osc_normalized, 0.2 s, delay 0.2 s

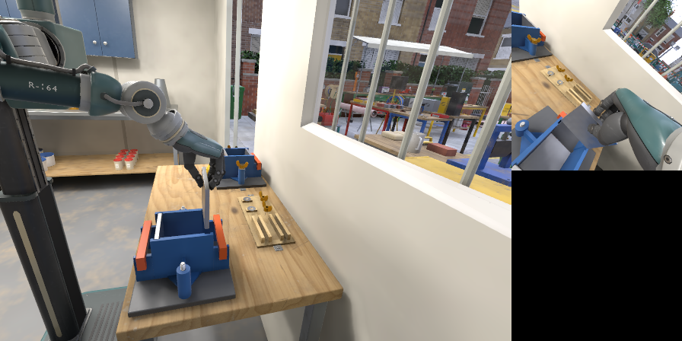R 465 -352 232, 9 8 -99, 96 27 10, 3, tips 16 34 124, 21 54 126, 2 50 125, -13 48 121, -26 48 109. Base. Camera 437 -885 478, 24 89 -38, 97 -24 6

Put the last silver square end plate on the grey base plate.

[0.002, 0.000, -0.036, -0.013, -0.012, 0.000, 1.00, -0.013, -0.001, -0.001, 0.000, 0.000, 0.000, 0.000, 0.000, 0.000, 0.000, 0.000, 0.000, 0.000, 0.000, 0.000, 0.000, 0.000, 0.000]
